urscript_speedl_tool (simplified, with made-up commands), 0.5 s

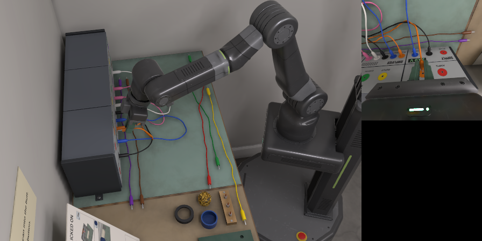R -171 982 799, -34 94 -5, 16 0 -99, 11. Base. Camera 1130, -1 77 64, 100 1 0

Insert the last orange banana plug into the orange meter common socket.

speedl(in_tool([-0.015, 0.000, 0.005, 0.00, 0.01, 0.01]), a=5)
rq_move(255)
set_base([0.000, 0.000, 0.000])
